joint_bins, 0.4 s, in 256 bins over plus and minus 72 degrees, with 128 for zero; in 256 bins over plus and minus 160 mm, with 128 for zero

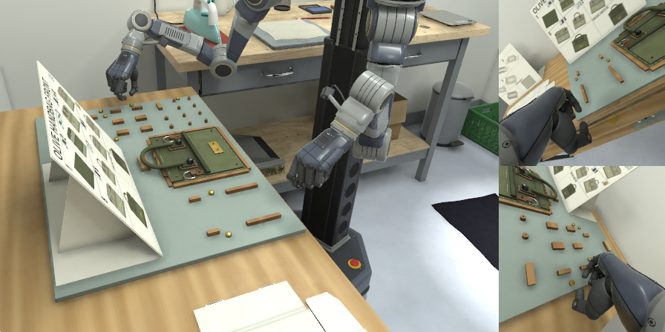R joints 78 34 -42 90 56 -90 -49, 436 -431 34, 3 1 -100, 91 41 4, 11, tips 17 28 106, 18 66 108, 6 43 74, -10 40 66, -22 39 59. L joints 38 14 -14 120 26 -101 -26, 417 274 74, 1 0 -100, -97 26 -1, 11, tips 18 -29 106, 17 -66 108, 6 -44 74, -9 -40 66, -21 -39 59. Torso joints 554. Base. Camera 1077 736 640, -60 -58 -55, -72 70 4

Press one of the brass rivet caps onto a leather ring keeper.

128 125 127 129 126 130 127 30 128 128 128 128 128 128 128 128 128 128 128 128 128 128 128 128 128 128 128 128 128 128 30 128 128 128 128 128 128 128 128 128 128 128 128 128 128 128 128 128 128 128
